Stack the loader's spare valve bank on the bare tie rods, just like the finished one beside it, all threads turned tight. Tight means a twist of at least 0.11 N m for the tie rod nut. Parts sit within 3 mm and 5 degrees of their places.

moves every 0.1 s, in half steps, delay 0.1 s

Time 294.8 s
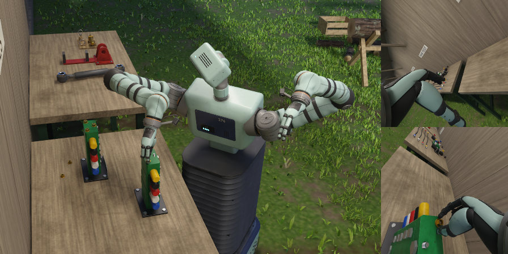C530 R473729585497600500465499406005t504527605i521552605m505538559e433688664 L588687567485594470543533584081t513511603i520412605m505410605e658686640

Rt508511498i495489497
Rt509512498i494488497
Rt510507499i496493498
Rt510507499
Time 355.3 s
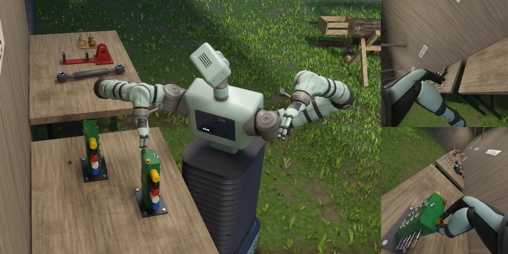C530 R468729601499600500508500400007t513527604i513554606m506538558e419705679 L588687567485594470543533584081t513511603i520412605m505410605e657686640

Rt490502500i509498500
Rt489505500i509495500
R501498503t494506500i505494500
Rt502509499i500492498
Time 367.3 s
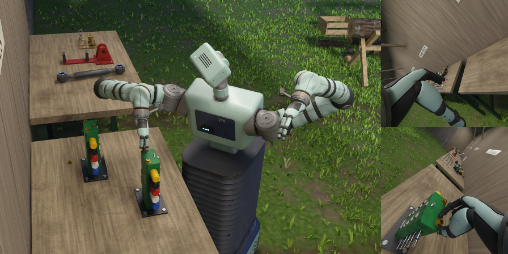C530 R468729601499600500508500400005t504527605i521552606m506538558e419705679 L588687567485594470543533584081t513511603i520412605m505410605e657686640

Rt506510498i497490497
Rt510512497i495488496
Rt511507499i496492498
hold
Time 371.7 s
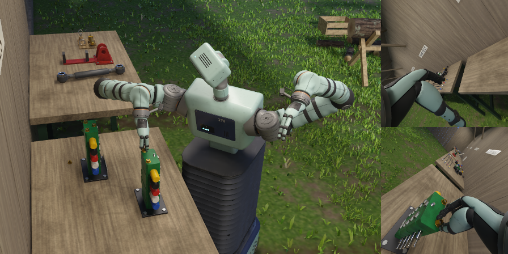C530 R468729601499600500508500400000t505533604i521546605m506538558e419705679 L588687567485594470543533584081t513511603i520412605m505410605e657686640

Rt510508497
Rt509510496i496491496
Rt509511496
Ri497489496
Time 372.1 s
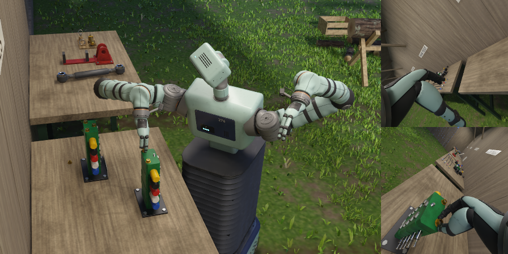C530 R468729601499600500508500400000t508531604i517549606m506538558e419705679 L588687567485594470543533584081t513511603i520412605m505410605e657686640

hold
Rt506513495
Rt502499500i499501500
Rt501496500i499504500
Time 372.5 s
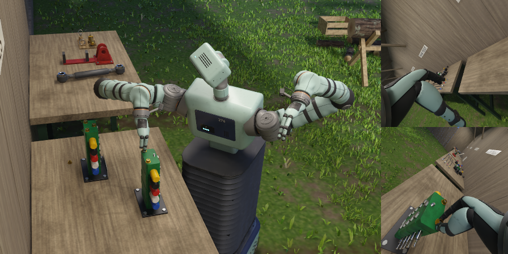C530 R468729601499600500508500400002t512530605i513550606m506538558e419705679 L588687567485594470543533584081t513511603i520412605m505410605e657686640

Rt501495499i500504499
Rt497497499i503503499
Rt492500500i507500500
Rt489504500i510497500
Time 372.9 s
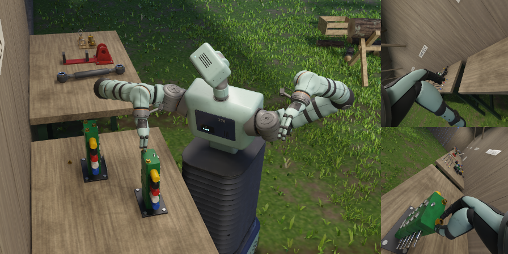C530 R468729601499600500508500400008t512526604i514554605m506538558e419705679 L588687567485594470543533584081t513511603i520412605m505410605e657686640

Rt491505500i509495500
R501498503t497507499i503493499
Rt504510499i497491498
Rt509512498i494488497
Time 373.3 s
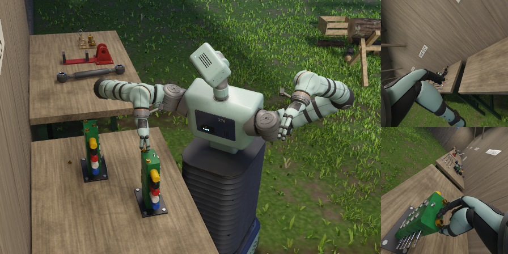C530 R468729601499600500508500400000t502531604i523548605m506538558e419705679 L588687567485594470543533584081t513511603i520412605m505410605e657686640

Rt511508499i496492498
hold
R499498502i497492497
Rt509508497
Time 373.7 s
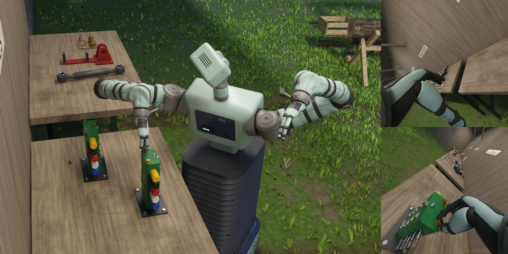C530 R468729601499600500508500400000t506532605i520547606m506538558e419705679 L588687567485594470543533584081t513511603i520412605m505410605e657686640

Rt509509497i496491496
Rt509510496
Rt509511496i497490496
hold
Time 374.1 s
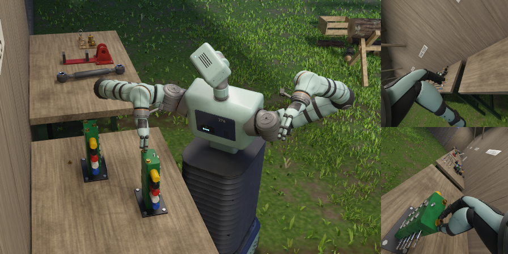C530 R468729601499600500508500400001t509530605i517549606m506538558e419705679 L588687567485594470543533584081t513511603i520412605m505410605e657686640

hold
Rt503500500i498501500
Rt502497500i498504500
Rt502495499i498505499
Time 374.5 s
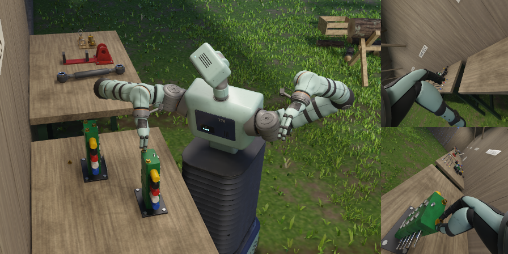C530 R468729601499600500508500400003t512529605i514551606m506538558e419705679 L588687567485594470543533584081t513511603i520412605m505410605e657686640

Rt499496499i501503499
Rt494499500i505501500
Rt490502500i509498500
Rt490505500i510495500
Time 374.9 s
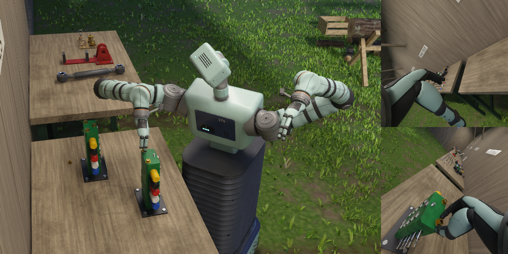C530 R468729601499600500508500400009t510525604i516554606m506538558e419705679 L588687567485594470543533584081t513511603i520412605m505410605e657686640

Rt495507500i506494500
Rt502509499i500492499
Rt508511498i495489497
Rt509511498i494488496
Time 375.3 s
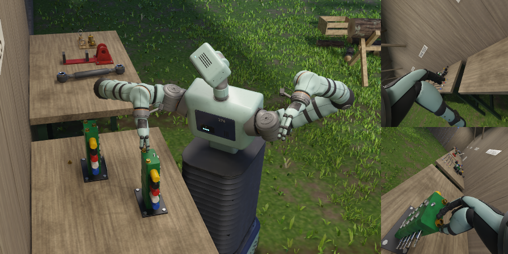C530 R468729601499600500508500400000t504532604i523547605m506538558e419705679 L588687567485594470543533584081t513511603i520412605m505410605e657686640

Rt510507499i496493498
hold
Rt510508498i497492497
Rt509509497i497491496
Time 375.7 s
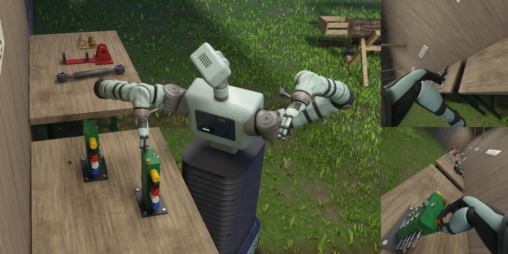C530 R468729601499600500508500400000t506532605i520548606m506538558e419705679 L588687567485594470543533584081t513511603i520412605m505410605e657686640

Rt509510496i497490496
Ri497490496
Rt508512495
hold
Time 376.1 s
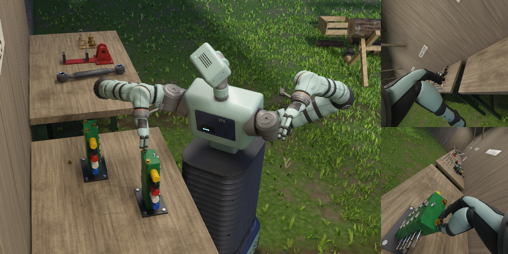C530 R468729601499600500508500400001t510530605i516549606m506538558e419705679 L588687567485594470543533584081t513511603i520412605m505410605e657686640

Ri500488496
Rt502498500i498502500
Rt502495500i499505500
Rt500495500
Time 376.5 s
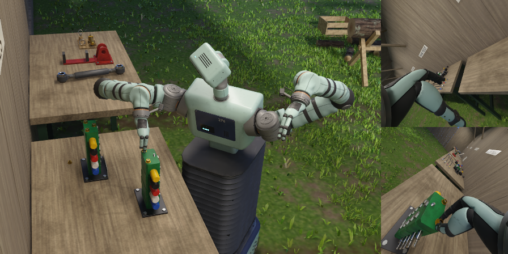C530 R468729601499600500508500400004t513529604i513551606m506538558e419705679 L588687567485594470543533584081t513511603i520412605m505410605e657686640

Rt496497500i504502500
Rt491501500i508499500
Rt489505500i510496500
Rt492506499i507495499
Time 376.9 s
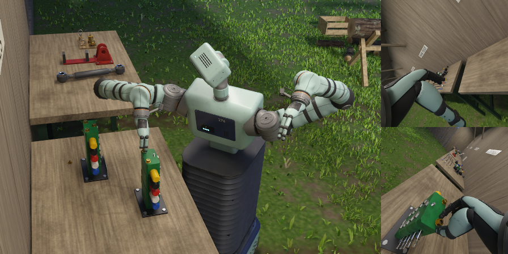C530 R468729601499600500508500400008t507526604i518554606m506538558e419705679 L588687567485594470543533584081t513511603i520412605m505410605e657686640

Rt499508499i502493498
Rt506510499i497490498
Rt510512498i495488497
Rt510507499i495492498
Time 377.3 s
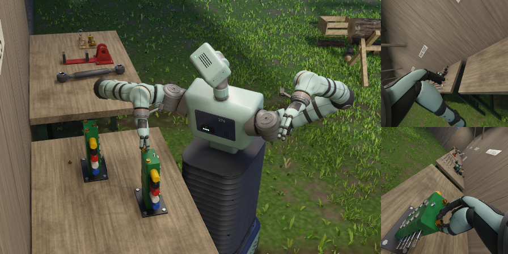C530 R468729601499600500508500400000t504533604i522546605m506538558e419705679 L588687567485594470543533584081t513511603i520412605m505410605e657686640

hold
Rt510507498
Ri497492496
Rt509510496i497491496
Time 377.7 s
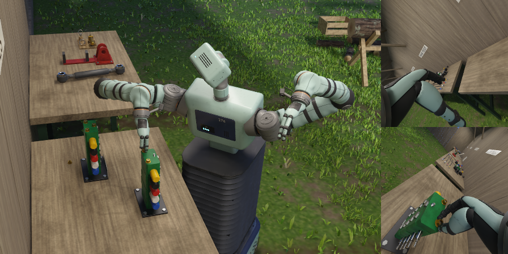C530 R468729601499600500508500400000t507531605i519548606m506538558e419705679 L588687567485594470543533584081t513511603i520412605m505410605e657686640

Rt509511496
Ri498489496
hold
Rt506513495
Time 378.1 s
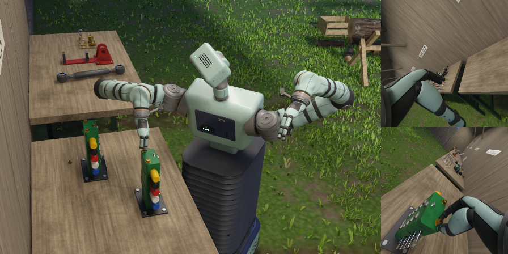C530 R468729601499600500508500400002t511530605i514550606m506538558e419705679 L588687567485594470543533584081t513511603i520412605m505410605e657686640

Rt502499500i499501500
Rt501496500i499504500
Rt501495500i499505500
Rt498497499i502503499
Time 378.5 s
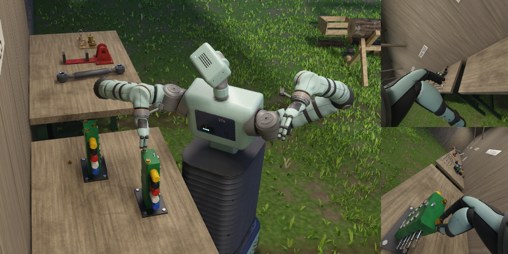C530 R468729601499600500508500400005t513527605i513552606m506538558e419705679 L588687567485594470543533584081t513511603i520412605m505410605e657686640

Rt493500499i506500499
Rt490503500i510497500
Rt490505500i509495500
Rt496507500i505494500
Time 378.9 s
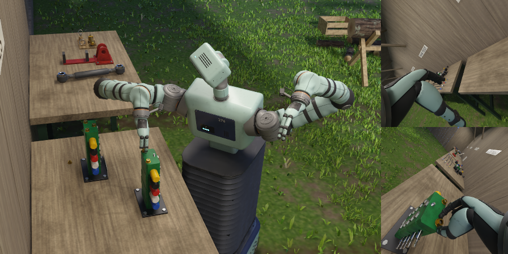C530 R468729601499600500508500400006t505527604i520553606m506538558e419705679 L588687567485594470543533584081t513511603i520412605m505410605e657686640

Rt503509499i498491498
Rt509512498i495488497
Rt511508499i495491498
hold
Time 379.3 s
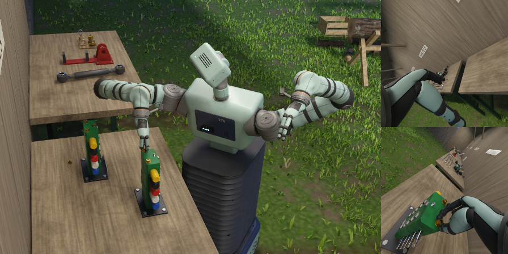C530 R468729601499600500508500400000t504533604i521546605m506538558e419705679 L588687567485594470543533584081t513511603i520412605m505410605e657686640

Ri496493497
Rt509508497i497492496
Rt509509497i497491496
Rt509510496i497490496
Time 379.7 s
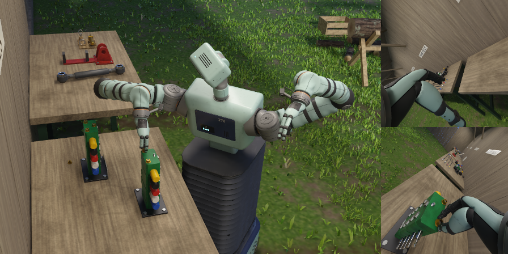C530 R468729601499600500508500400000t507531605i518548606m506538558e419705679 L588687567485594470543533584081t513511603i520412605m505410605e657686640

Rt508511496
Rt508512495
hold
Rt503500500i498501500
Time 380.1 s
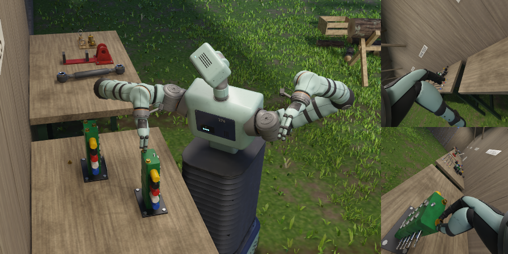C530 R468729601499600500508500400002t511530604i515550606m506538558e419705679 L588687567485594470543533584081t513511603i520412605m505410605e657686640

Rt502497500i498503500
R501498503t502495500i498505500
Rt500496499i500503499
Rt495498499i504501499
